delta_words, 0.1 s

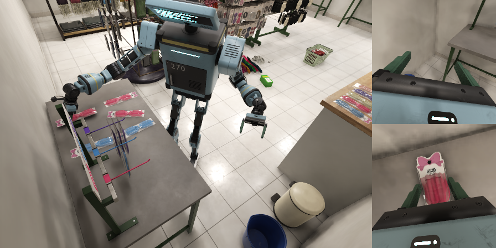R -716 960 888, -34 91 -23, -56 0 83, 68. L 423 854 721, -36 28 -89, -89 19 42, 110. Base. Camera 996, 4 74 67, 100 -5 0

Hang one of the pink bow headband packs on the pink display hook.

R right 24 up 28 away 15 tipaway 0 close 2 L right 0 B500500500
